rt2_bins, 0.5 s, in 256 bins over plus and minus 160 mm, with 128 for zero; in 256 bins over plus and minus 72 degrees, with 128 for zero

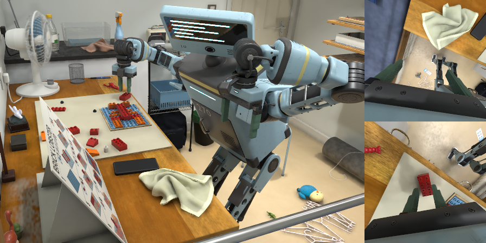R 298 -456 58, 0 0 -100, -60 80 0, 33. L 333 384 227, 0 0 -100, 0 -100 0, 110. Base. Camera 973 1022 645, -52 -74 -42, -83 55 5

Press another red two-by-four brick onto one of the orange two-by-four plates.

0 128 128 116 128 128 128 180 128 128 128 128 128 128 0 128 128 128
